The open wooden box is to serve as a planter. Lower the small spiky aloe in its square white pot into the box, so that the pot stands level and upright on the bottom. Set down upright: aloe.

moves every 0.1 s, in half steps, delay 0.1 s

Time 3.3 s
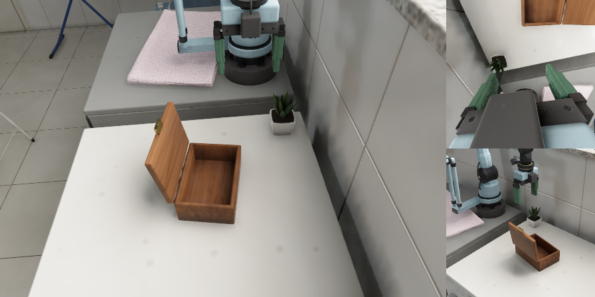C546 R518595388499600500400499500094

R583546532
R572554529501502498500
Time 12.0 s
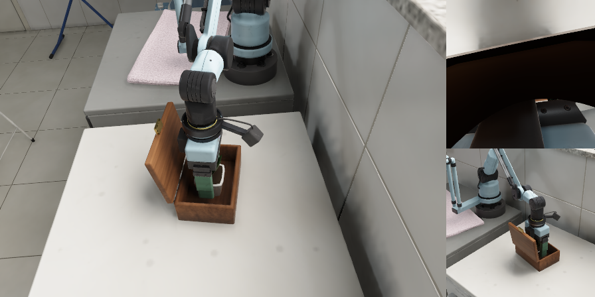C546 R490632350500600500513500599078

R500490500
R500474500
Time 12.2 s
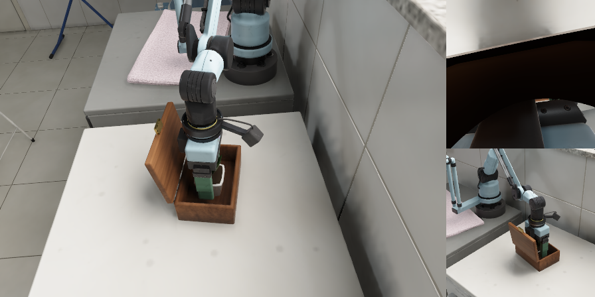C546 R490630350500600500513500599078

R500452500500500500505
R500430500
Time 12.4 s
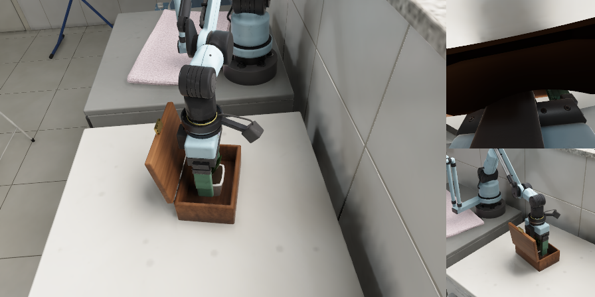C546 R490625350500600500513500599078

R503414502500500500514
R507408510
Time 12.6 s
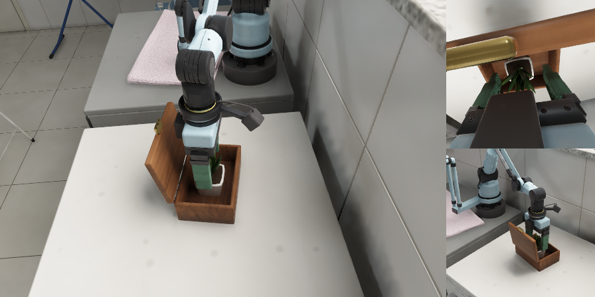C546 R490618350500600500513500599092

R515412520
R524418532
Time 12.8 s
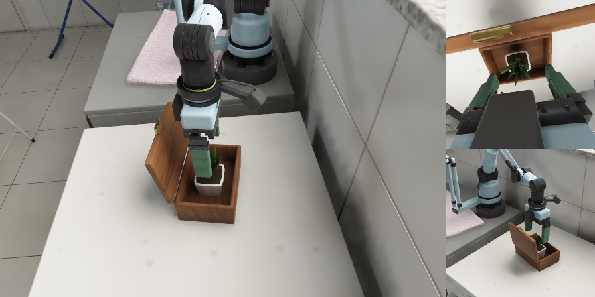C546 R491609352500600500513500599092

R526432536
R521450529
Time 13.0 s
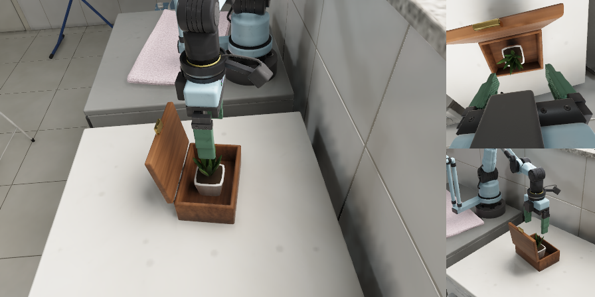C546 R494602355500600500513500599092

R513470519
hold
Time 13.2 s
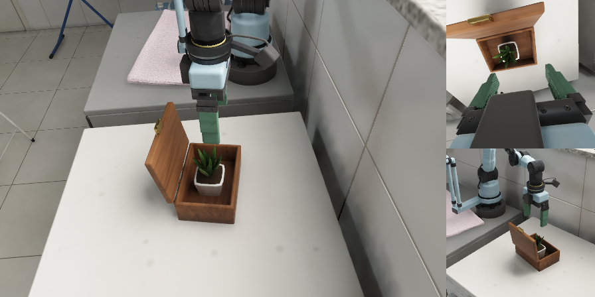C546 R496598358500600500513500599092

hold
hold
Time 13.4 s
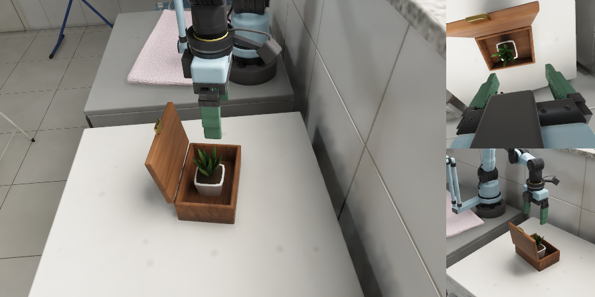C546 R496598358500600500513500599092

hold
hold
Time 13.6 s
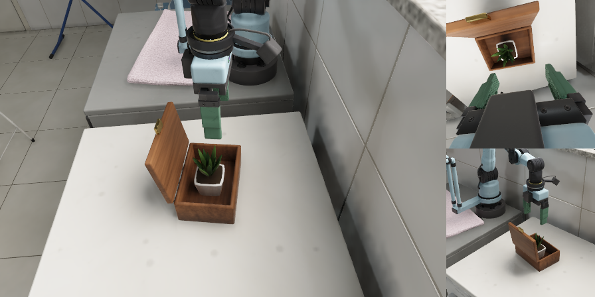C546 R496598358500600500513500599092

hold
hold
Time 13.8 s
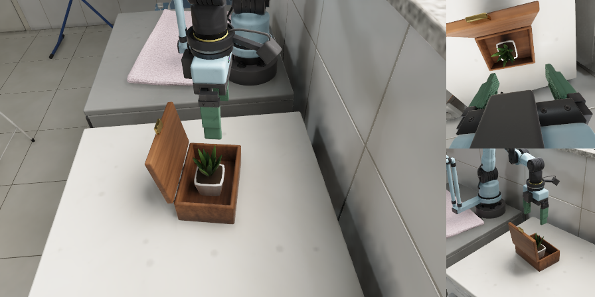C546 R496598358500600500513500599092

hold
hold
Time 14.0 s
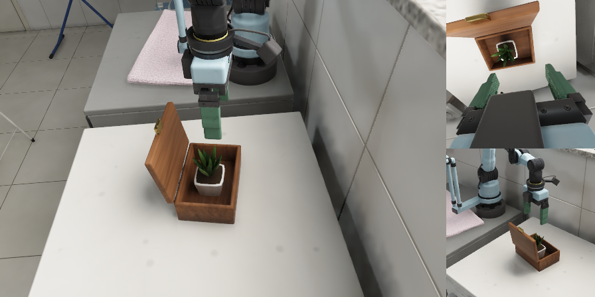C546 R496598358500600500513500599092

done
